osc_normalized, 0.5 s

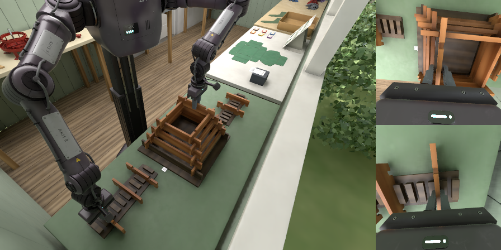R 470 -462 37, 0 0 -100, 24 -97 0, 9. L 385 120 231, 0 0 -100, 24 -97 0, 22. Base. Camera 854 -426 850, -47 50 -73, 69 72 5

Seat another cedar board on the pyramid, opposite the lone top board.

[0.000, 0.005, 0.148, 0.000, 0.000, 0.000, 1.00, 0.005, 0.024, 0.144, 0.000, 0.000, 0.000, 0.60, 0.000, 0.000, 0.000]
